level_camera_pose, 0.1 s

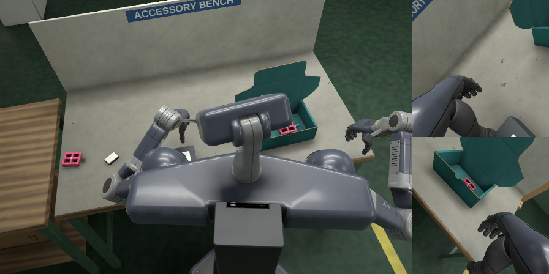R 490 1039 731, 3 100 -8, -44 9 89, 60, tips 15 9 125, 21 84 125, 4 84 125, -13 85 122, -28 87 109. L -151 1037 826, 0 100 0, -12 0 -99, 78, tips 15 -1 124, 22 -93 126, 4 -93 126, -12 -94 122, -28 -95 107. Base. Camera 1172, -5 79 61, 100 6 0
R623760433503600492456509589060t500500500i500500500m500500500r500500500l500500500 L462759457500600500488500401078t500500500i500500500m500500500r500500500l500500500 B500500500

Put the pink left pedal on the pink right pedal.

R623760433504600492456509589060 L448759455500600500490500401077
